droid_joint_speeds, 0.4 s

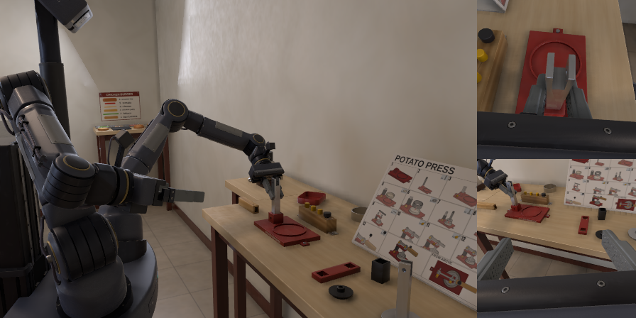R joints 59 -44 -4 142 60 88 63, 259 -206 275, 77 58 -27, 61 -79 3, 110. L joints 41 39 26 74 17 68 78, 557 294 109, 23 -73 -64, -96 -30 0, 22. Torso joints 520. Base. Camera 293 -1013 500, 10 98 -20, 99 -11 -2

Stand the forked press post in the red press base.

[0.00, 0.00, 0.00, 0.00, 0.00, 0.00, 0.00, 0.00, 0.01, 0.04, -0.01, 0.02, 0.00, -0.03, -0.04, 0.66, 0.000, 0.000, 0.000, 0.000]
